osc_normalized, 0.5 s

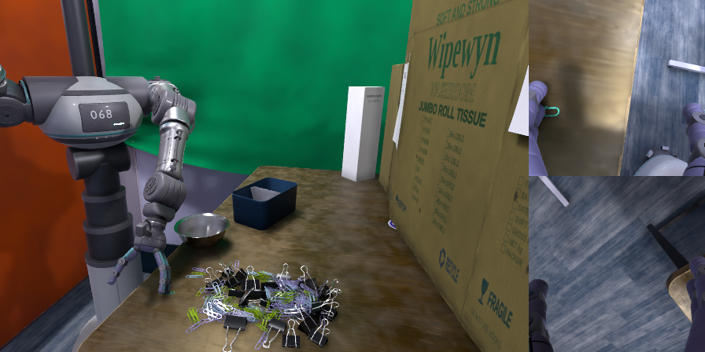R 357 -319 229, 0 0 -100, 0 100 0, 83, tips 0 -50 96, 8 49 97, -8 49 97. L 452 -87 17, 35 -54 -76, -78 -62 8, 83, tips 0 48 96, 8 -47 97, -8 -50 95. Camera 948 -249 361, -70 65 -30, 68 73 1

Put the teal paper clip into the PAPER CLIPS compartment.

[0.000, 0.000, 0.000, 0.000, 0.000, 0.000, -1.00, 0.000, 0.000, 0.000, 0.000, 0.000, 0.000, 0.000, 0.000, 0.000, -0.316, 0.188, -0.016, 0.283, 0.186, -0.002, -0.99, 0.000, 0.000, 0.000, 0.000, 0.000, 0.000, 0.000, 0.018, 0.005]
